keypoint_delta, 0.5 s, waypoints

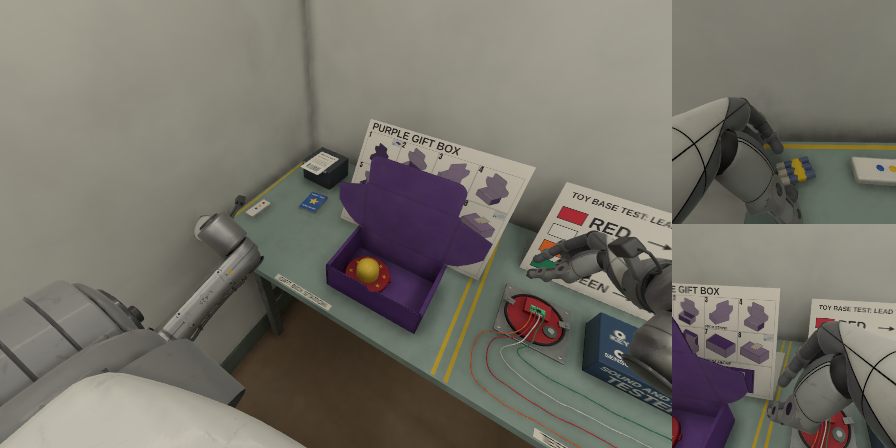R 350 421 310, -44 82 36, 63 0 78, 10, tips 15 32 135, 16 69 135, 7 47 80, -10 44 71. L -312 635 592, 17 82 54, 96 0 -29, 26, tips 15 -21 123, 17 -78 123, 7 -47 79, -11 -43 71. Base. Head 33 46. Camera 659, 0 72 70, 100 0 0

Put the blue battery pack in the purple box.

R500500500497500497503500503t500500500i500501500m500500499r500499500 L502518518494500502504500499t501495499i500501500m500500501r500500501 B500500500
